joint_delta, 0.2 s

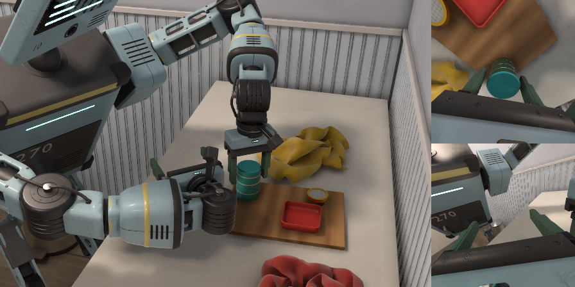R joints 111 -12 -85 43 -16 104 -94, 401 153 134, -93 36 -1, 36 93 0, 110. L joints -13 133 41 110 -67 68 -158, 493 287 68, 0 -1 -100, -42 -91 1, 70. Torso joints 298. Base. Camera 1110 -457 719, -60 62 -50, 71 70 1

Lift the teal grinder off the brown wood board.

R500500500501500500500500 L488499493505487483506500 B500500500
